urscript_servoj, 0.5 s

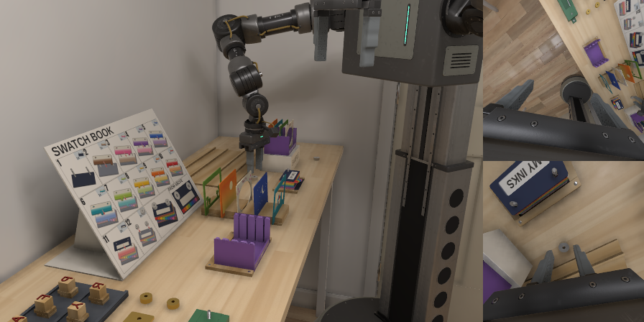R joints 81 35 -124 114 -56 -22 -134, 391 -258 43, 0 0 -100, 88 48 0, 38. L joints 135 32 -133 90 -75 37 138, 551 350 440, 0 0 -100, 0 -100 0, 110. Torso joints 857. Base. Camera 1027 947 494, -42 -86 -30, -90 44 0
servoj([1.4125, 0.6141, -2.1605, 1.9947, -0.9817, -0.3799, -2.3369]) # right
rq_move(166) # right
servoj([2.3515, 0.5639, -2.3291, 1.5628, -1.3052, 0.6398, 2.4044]) # left
rq_move(0) # left
set_torso([0.857])
set_base([0.000, 0.000, 0.0000])

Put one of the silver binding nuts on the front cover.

servoj([1.3922, 0.6153, -2.1483, 1.9781, -0.9826, -0.3857, -2.3696]) # right
set_base([0.000, 0.000, 0.0005])
